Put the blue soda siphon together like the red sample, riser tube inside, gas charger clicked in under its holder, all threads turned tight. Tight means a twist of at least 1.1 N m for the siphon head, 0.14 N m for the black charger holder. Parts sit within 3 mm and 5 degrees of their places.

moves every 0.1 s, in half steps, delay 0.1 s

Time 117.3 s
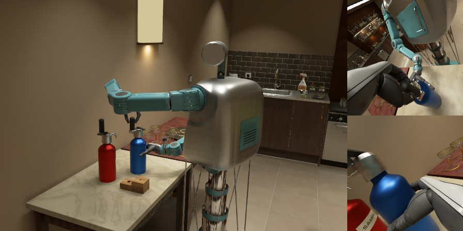C515 R455671682411524461460500592090t516493624i521599626m504597627e565634710 L446620674499600499413499450027t516473624i525432626m507431625e445579602

L500500503502384499500
L501500502502388499500
L500498500502396499500
L500498500503404500500i500501500
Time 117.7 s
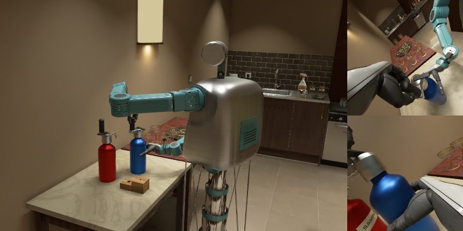C515 R455671682411524461460500592090t516493624i521599626m504597627e565634710 L446621674499600499476499403027t516474624i524432625m507431625e446577583

L500500503503406500500
L500502503502404499500
L500500503502396499500
L500500503500388500500t499500501i500500501m500502500
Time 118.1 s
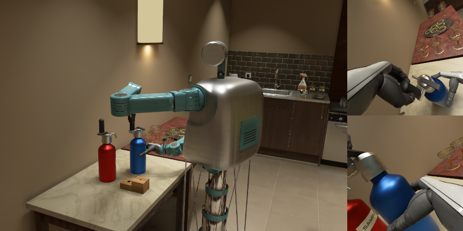C515 R455671683411524461460500592090t516493624i521599626m504597627e565634710 L447621674500600499542499409027t516474624i524433625m507431625e447576579

L497498503501384502500t499497501i500498501m500505500
L497498503501394502500m500505500
L498500501500462500500t500496499i500503499m500502499
L498502501500544500500t502487496i499509498m500504498
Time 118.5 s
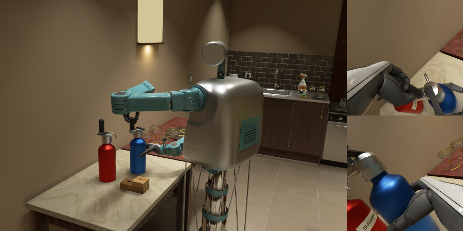C515 R455671683411524461460500592090t516493624i521599626m504597627e565634710 L447620674500600500592500461025t514473625i524431626m507435626e445577594

L499502498500590500500t503478493i498512497m499509496
L499500498500602500500t503474490i498512496m499511495
L497500503500602500500i498512496m499511495
L497500503502600499500t501475491i498513496m500512496
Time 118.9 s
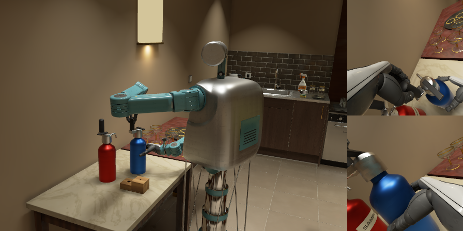C515 R455671682411524461460500592090t516493624i521599626m504597627e565634710 L447621674500600499554499416019t516470624i523435625m506436624e446577583

L496500501502598499500m500511496
L496500501502598499500t500477492i499512497m500510497e498496507
Re497498503 L497500503499600498500t500479493i499511497m500509497
L495500504499600498500t499481494i499510497m500508497
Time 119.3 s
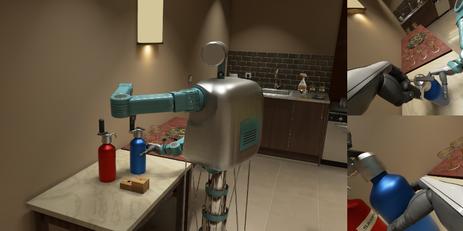C515 R455671682411524461460500592090t516493624i521599626m504597627e565634710 L446621674499600499487499401019t516470624i524435625m506436625e447577579

L495500504502602499500t499483495i498509497m500507497
L497500503502604499500t498486496i499508498m500506498
L498500501499604498500t497494498i500504499m500503499
L498500501499602498500t497501500i500501500m500499500
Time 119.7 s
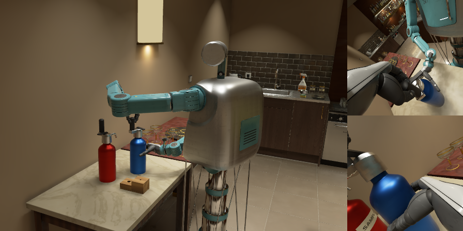C515 R455671683411524461460500592090t516493624i521599626m504597627e564634710 L446621674500600500424500435019t520469624i524434625m505436625e445579592

L500500500500574500500t496502500i500501500
L502500499500536500500t497502500i500500499m501497500
Lt499502500i500498500m500498500
Lt500502500i500497500m500497500
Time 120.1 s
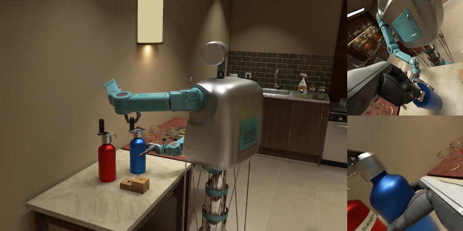C515 R455671683411524461460500592090t516493624i521599626m504597627e564633710 L446620675501600500404501472024t517473624i524433625m506433625e445580606

Lt500502500i500499500
hold
L500500503
L498500504500488500500t499501500m501500500
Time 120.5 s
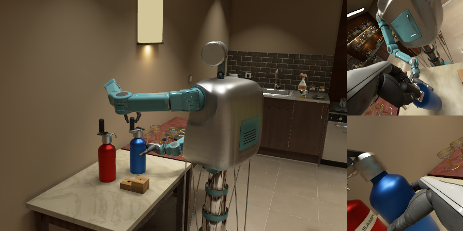C515 R455671683411524461460500592090t516493624i521599626m504597627e564633710 L446620674500600500404500472028t517474624i524432625m505431625e445580606

L500500503498452501500i500499500
L500500500498418501500t498500500i499500500e496496421
L499500498501402502500t499495500i499502500m500502500
L499500498503412500500t499500500i499500500m500500501
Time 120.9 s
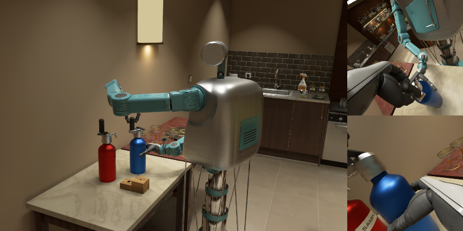C515 R455671683411524461460500592090t516493624i521599626m504597627e564633710 L446621675499600499422499437028t516475624i524431625m506431625e445580599

L502500499503448497500i500500501
L501500502502480499500m501500500
Li501501500m500501499
Lt500497500i500505499m500505499
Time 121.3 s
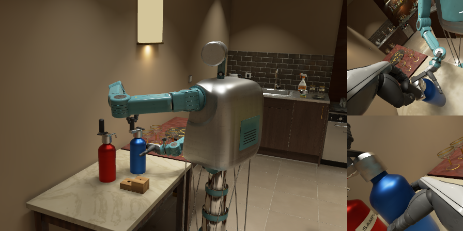C515 R455671683411524461460500592090t516493624i521599626m504597627e564633710 L446620675500600500447500415028t515475624i524432626m507432626e446579587

Lt500496500i500506499m500505500
Lt500499500m500504500
L500500500t501491498i499504499m500502499
Lt503476492i498511497m499508496
